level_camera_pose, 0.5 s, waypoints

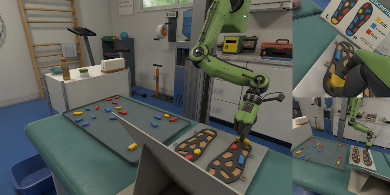R 373 402 588, -2 100 -1, -71 -2 -70, 13, tips 15 27 125, 15 64 126, 7 45 63, -11 43 56. Base. Camera 452, -1 36 93, 100 2 0
R593601397498600499429498430013t500500500i500500500m500500500r500500500 B500500500

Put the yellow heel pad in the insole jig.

R593604397499600499429499430000t501513497i502488497m500499500r500499501
